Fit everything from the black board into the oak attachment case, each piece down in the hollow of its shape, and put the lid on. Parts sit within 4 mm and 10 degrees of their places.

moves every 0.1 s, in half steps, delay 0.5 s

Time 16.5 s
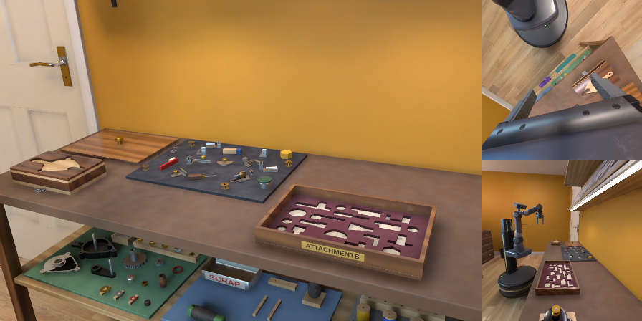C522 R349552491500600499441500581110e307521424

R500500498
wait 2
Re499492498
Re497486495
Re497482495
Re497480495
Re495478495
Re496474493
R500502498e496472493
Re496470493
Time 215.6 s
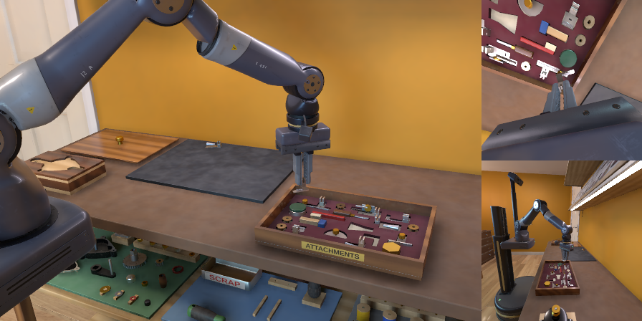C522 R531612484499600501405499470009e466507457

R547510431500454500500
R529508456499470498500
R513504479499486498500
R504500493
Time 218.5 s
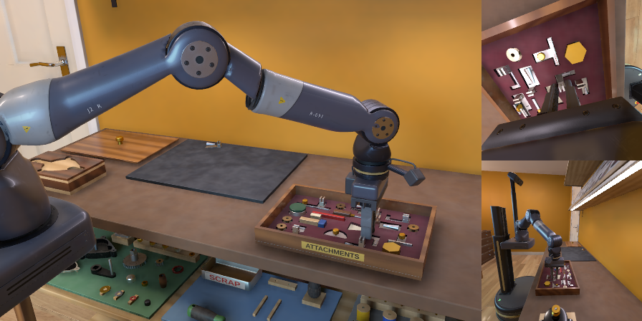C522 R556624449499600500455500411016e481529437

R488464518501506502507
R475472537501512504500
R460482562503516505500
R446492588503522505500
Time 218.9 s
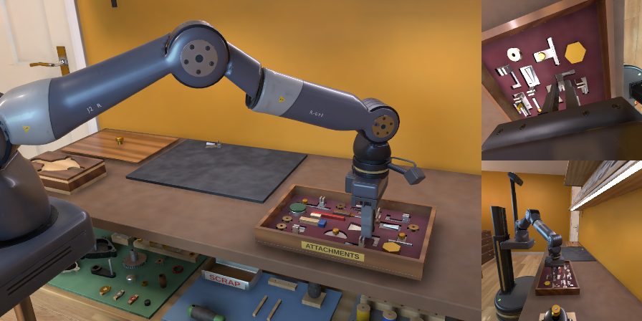C522 R556622449499600500455500411014e481528437

R438496602503528505500
R434498612503530505500
R432498611505532505500
R432498611507532506500
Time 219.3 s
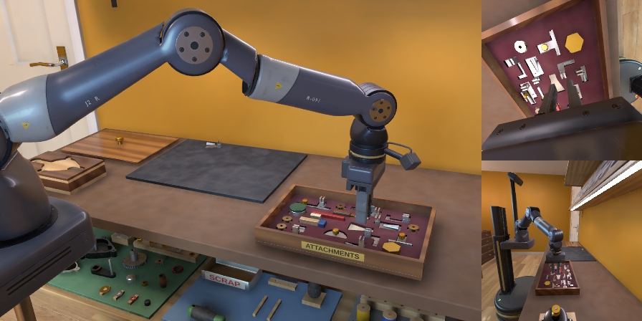C522 R554616453497600501451500413021e479523439

R434498610507530504500
R432498613507530504500
R432498611507530506500
R434496614507530506500
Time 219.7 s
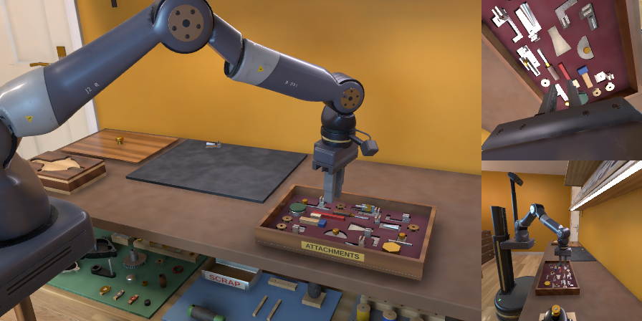C522 R541615475494600504435499424021e474516449

R434498612507530504500
R434498612508530502500
R434496610508532502500
R434496610507532504500
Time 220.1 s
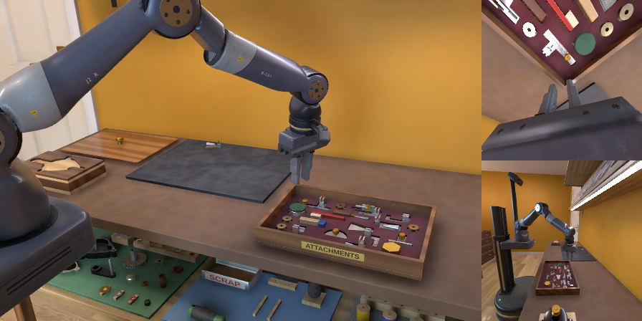C522 R526615499493599510419500442021e467512461

R434498612508530502500
R436498612508530502500
R436498610508530502500
R436498612508530500500
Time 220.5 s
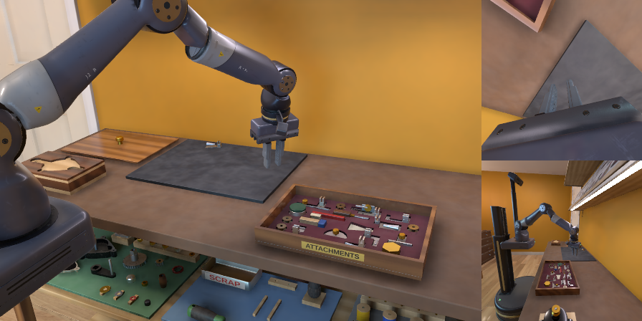C522 R512615525493598516407500462021e459511473

R436500612508532500500
R437502608506532499500
R441504599504528499500
R451504583504522501500
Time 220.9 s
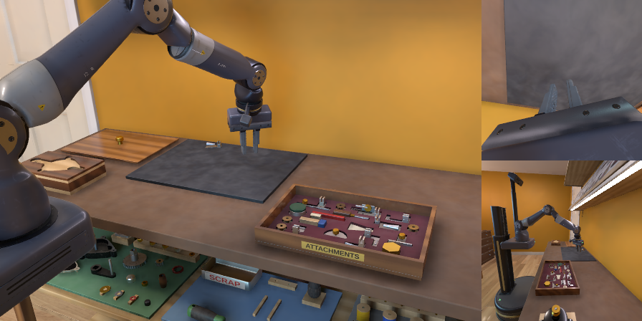C522 R498615550496597522401500485021e451513484

R466504558504516501500
R482502531504510499500
R493500513
hold
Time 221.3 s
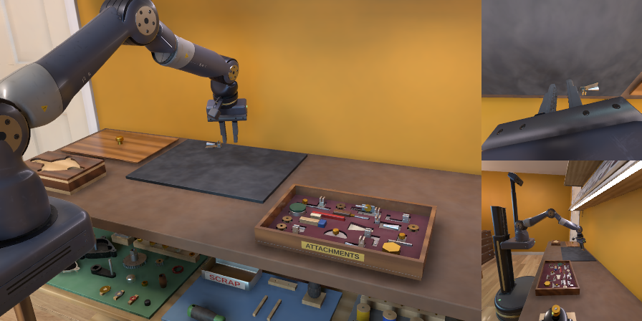C522 R484615574502596527400500509021e441521495

hold
hold
hold
hold
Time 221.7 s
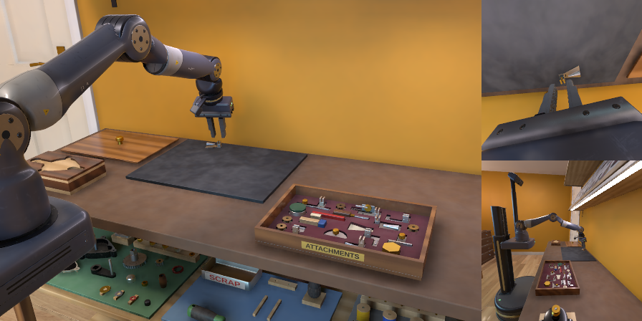C522 R476616588506596528403500522021e435529502

R503498497
hold
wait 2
R499506498
R499516498
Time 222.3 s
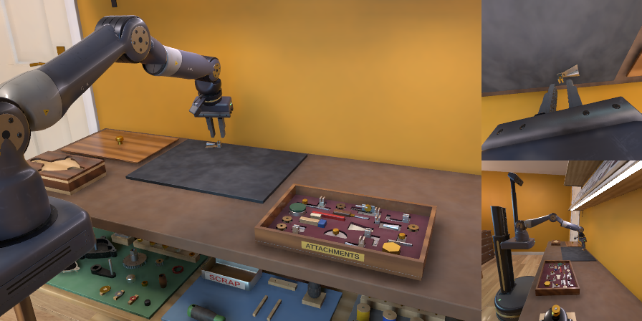C522 R475617589506596529403500522021e435529502

R499524498
R500522498
R500514498
R500508498
